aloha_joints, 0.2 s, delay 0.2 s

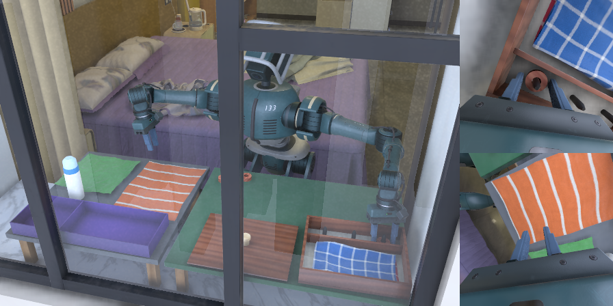R joints 102 59 -77 94 -71 108 -52, 444 -292 149, -4 18 -98, 100 7 -3, 29. L joints 104 78 -101 71 88 -83 -159, 462 604 26, 18 9 -98, 47 -88 0, 52. Torso joints 198. Base. Camera 1729 712 1053, -76 -40 -51, -45 89 -1
[1.816, 1.365, -1.760, 1.245, 1.534, -1.449, -2.772, 0.47, 1.783, 1.027, -1.345, 1.649, -1.246, 1.879, -0.909, 0.26, 0.198, 0.000, 0.000, 0.000]

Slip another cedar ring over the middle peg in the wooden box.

[1.834, 1.362, -1.747, 1.240, 1.528, -1.478, -2.774, 0.47, 1.783, 1.027, -1.345, 1.649, -1.246, 1.879, -0.909, 0.26, 0.198, 0.000, 0.000, 0.000]
